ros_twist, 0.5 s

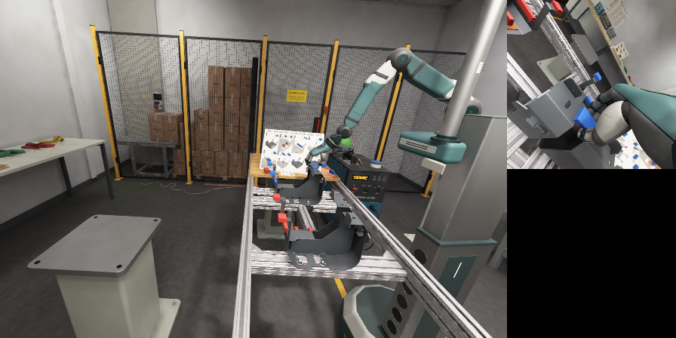R 293 515 160, 26 -2 -96, 9 100 0, 27, tips 16 25 125, 21 68 125, 4 68 126. Base. Camera -761 989 517, 93 -12 -34, -11 -99 5

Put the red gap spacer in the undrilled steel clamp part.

twist: {linear: {x: 0.000, y: 0.000, z: 0.000}, angular: {x: 0.00, y: 0.00, z: 0.00}}
gripper: {position: 0.042}
thumb: {thumb_x: 0.000, thumb_y: -0.014, thumb_z: 0.000}
index: {index_x: 0.000, index_y: 0.014, index_z: 0.000}
middle: {middle_x: 0.000, middle_y: 0.014, middle_z: 0.000}
cmd_vel: {linear: {x: 0.000, y: 0.000}, angular: {z: 0.000}}
